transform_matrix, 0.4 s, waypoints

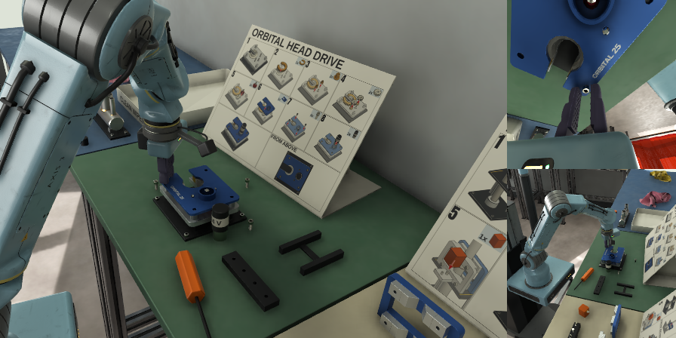R 382 273 71, 0 0 -100, -57 -82 0, 16. Base. Camera 221 -458 542, 36 77 -52, 92 -40 5
matrix: 0.823 -0.568 0.000 0.382 -0.568 -0.823 0.002 0.273 -0.001 -0.002 -1.000 0.071; gripper: 0.016
base: 0.000 0.000 0.000

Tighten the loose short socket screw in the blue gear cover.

matrix: 0.918 -0.396 0.000 0.384 -0.396 -0.918 -0.002 0.275 0.000 0.002 -1.000 0.067; gripper: 0.000
